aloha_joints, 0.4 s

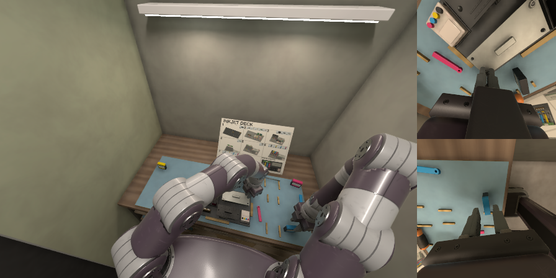R joints 29 44 -3 138 1 0 -129, 305 -325 98, 0 0 -100, -99 -16 0, 30. L joints -41 51 35 54 0 41 166, 430 -129 53, -1 0 -100, 82 58 0, 7. Torso joints 819. Base. Camera 23 12 838, 70 13 -70, 18 -98 0
[-0.708, 0.885, 0.611, 0.939, 0.005, 0.711, 2.889, 0.08, 0.506, 0.770, -0.049, 2.413, 0.012, 0.008, -2.250, 0.32, 0.819, 0.000, 0.000, 0.000]

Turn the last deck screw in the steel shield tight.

[-0.711, 0.891, 0.607, 0.936, -0.010, 0.710, 2.664, 0.01, 0.506, 0.771, -0.049, 2.412, 0.012, 0.009, -2.250, 0.32, 0.819, 0.000, 0.000, 0.000]
